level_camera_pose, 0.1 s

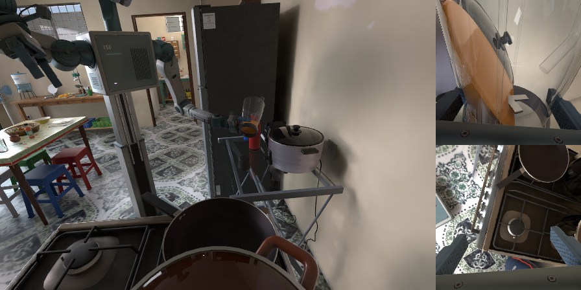R -465 41 578, 41 90 -14, 36 -30 -88, 110. L 160 411 1119, 90 7 -42, -16 -87 -48, 103. Camera 1422, -2 42 91, 100 6 0
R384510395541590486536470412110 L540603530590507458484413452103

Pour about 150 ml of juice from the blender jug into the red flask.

L540602530590505457484412455094
